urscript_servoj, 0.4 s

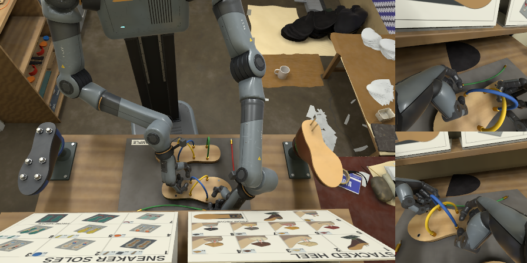R joints 20 17 -57 87 -4 -55 117, 546 57 50, 13 63 -77, 83 -49 -26, 7, tips 18 30 108, 25 63 109, 6 44 75, -13 40 67. L joints 48 25 -40 42 89 -63 1, 629 127 52, -51 -50 -70, -86 35 38, 6, tips 17 -30 107, 25 -63 109, 6 -44 75, -13 -41 66. Torso joints 730. Base. Camera 866 6 998, -47 12 -87, 19 98 3
servoj([0.3507, 0.2982, -1.0030, 1.5250, -0.0662, -0.9615, 2.0448]) # right
rq_move(236) # right
set_thumb([0.018, 0.030, 0.108]) # right
set_index([0.025, 0.063, 0.109]) # right
set_middle([0.006, 0.044, 0.075]) # right
set_ring([-0.013, 0.040, 0.067]) # right
servoj([0.8345, 0.4341, -0.6952, 0.7352, 1.5451, -1.1022, 0.0206]) # left
rq_move(238) # left
set_thumb([0.017, -0.030, 0.107]) # left
set_index([0.025, -0.063, 0.109]) # left
set_middle([0.006, -0.044, 0.075]) # left
set_ring([-0.013, -0.041, 0.066]) # left
set_torso([0.730])
set_base([0.000, 0.000, 0.0000])

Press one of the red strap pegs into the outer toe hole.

servoj([0.2749, 0.4593, -0.9677, 1.7077, -0.0047, -0.9732, 2.0060]) # right
rq_move(235) # right
set_thumb([0.018, 0.029, 0.108]) # right
set_ring([-0.013, 0.041, 0.066]) # right
servoj([0.6905, 0.6849, -0.8122, 1.2212, 1.3982, -1.0168, -0.0204]) # left
set_ring([-0.013, -0.041, 0.067]) # left
set_base([0.000, 0.000, 0.0001])
